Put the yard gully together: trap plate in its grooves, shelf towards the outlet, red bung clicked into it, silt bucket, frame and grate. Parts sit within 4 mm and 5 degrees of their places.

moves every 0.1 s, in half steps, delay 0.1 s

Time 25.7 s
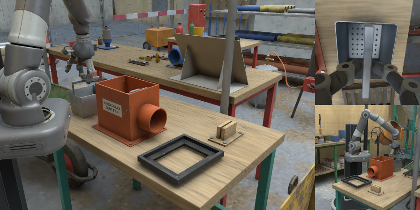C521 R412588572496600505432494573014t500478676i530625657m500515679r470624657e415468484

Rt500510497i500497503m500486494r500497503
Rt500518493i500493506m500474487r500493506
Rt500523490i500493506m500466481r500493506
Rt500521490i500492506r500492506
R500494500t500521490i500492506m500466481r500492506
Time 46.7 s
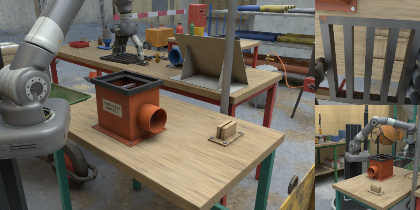C521 R463567596507600493426510566137t500421677i530581679m500581679r470581679e431485506

R517468370
R516482368501502502500
R515488366
R516490368
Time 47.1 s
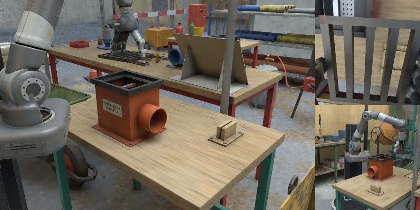C521 R466561569507599493426510567137t500421677i530581679m500581679r470581679e425470484

R516492368500502500500
R515498371
R512504383499502503500
R512506398
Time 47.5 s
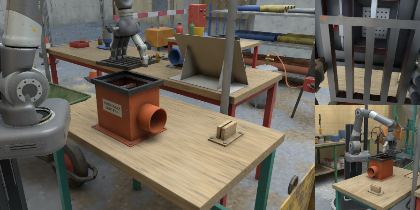C521 R470562540509599493427512567137t500421677i530581679m500581679r470581679e412463466

R511506425
R506502449
R501496478
R500492496
